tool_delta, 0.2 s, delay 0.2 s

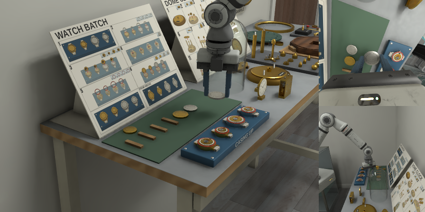R 159 493 1181, 1 100 0, 97 -1 -23, 48. Camera 565, 0 41 91, 100 1 0

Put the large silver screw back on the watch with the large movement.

R431548497500500397490
